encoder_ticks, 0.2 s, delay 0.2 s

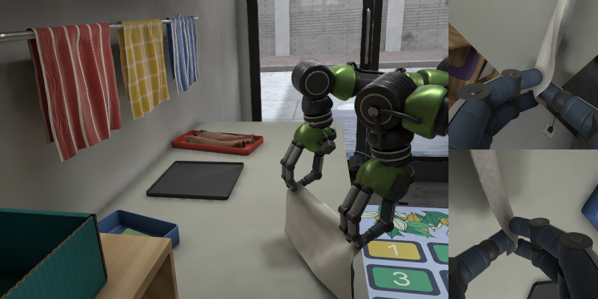R joints -19 -4 104 -2 -111 -11, 462 -83 143, 43 24 -87, 76 42 49, 0, tips 0 -16 143, 12 -4 144, -12 -4 144. L joints -28 -20 119 9 -104 59, 345 128 143, 43 25 -87, -76 -42 -50, 0, tips 0 20 143, 12 8 143, -12 9 142. Torso joints 761. Base. Camera 397 729 515, 24 -91 -33, -97 -23 -6
1835,2007,3235,2024,786,1923,0,0,-16,143,12,-4,144,-12,-4,144,1729,1820,3401,2147,859,2720,0,0,20,143,12,8,143,-12,9,142,761,0,0,2048

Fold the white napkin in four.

1847,1997,3248,2014,788,1875,0,0,-1,137,12,-15,138,-12,-16,138,1679,1808,3410,2153,878,2804,0,0,9,139,12,15,138,-12,16,138,761,0,0,2048
